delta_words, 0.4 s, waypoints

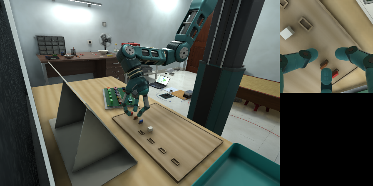R -1 320 539, -5 100 -1, -82 -3 58, 31, tips 0 -24 152, 21 12 153, -21 12 153. Base. Camera 400, 3 39 92, 100 -7 0

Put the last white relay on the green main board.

R right 66 down 26 near 35 cw 24 tipright 3 open 1t500499500i500500500m500500500 B500500500
